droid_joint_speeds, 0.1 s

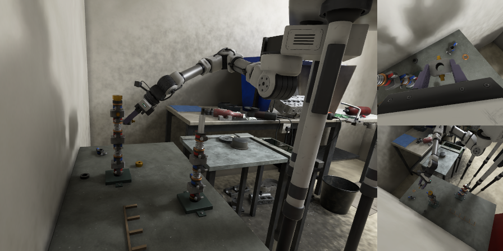R joints 47 107 -107 120 -128 39 69, 793 143 952, 62 34 -71, 49 -87 0, 47. Torso joints 669. Base. Camera 194 814 1167, 41 -88 -25, -90 -44 8

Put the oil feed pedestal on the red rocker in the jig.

[0.35, 0.06, 0.42, 0.22, 0.94, -0.22, -1.30, 0.66, -0.002, 0.000, 0.000, 0.00]
